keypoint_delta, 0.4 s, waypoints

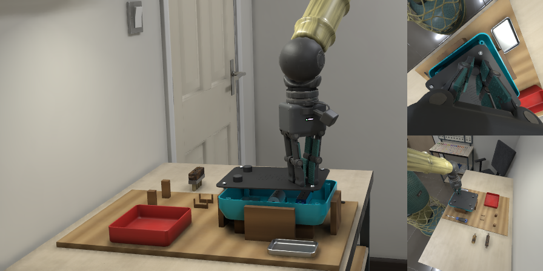R 185 356 1285, 0 100 0, -94 0 -35, 16. Base. Camera 1339, -1 20 98, 100 4 0

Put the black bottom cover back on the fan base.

R503501493482500495513500507 B501500500
